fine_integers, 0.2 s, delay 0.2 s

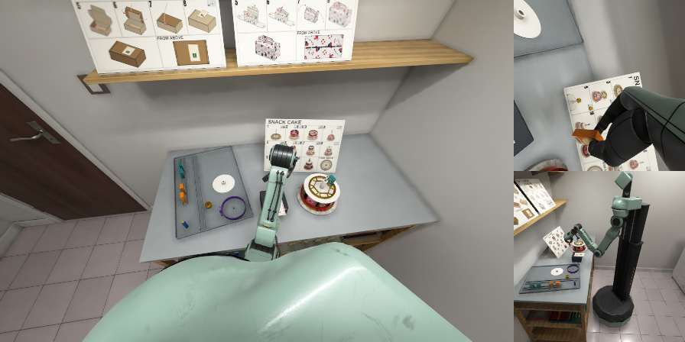R 363 -503 1002, -25 -48 -84, 93 -37 -6, 3, tips 19 40 148, 21 70 150, 8 53 77, -14 51 68. Base. Head -43 52. Camera 85 -51 1611, 45 -42 -79, -68 -73 0
36278,-50292,100229,22910,15800,-7253,296,1937,3960,14846,2149,7004,15011,834,5328,7658,-1357,5060,6767,0,0,0,-7488,9064

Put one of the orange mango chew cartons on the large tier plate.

29251,-57198,101807,25168,12980,-7952,0,2052,4895,14599,2349,6016,14680,831,5336,7658,-1355,5064,6759,1,6,-4,-7497,9064
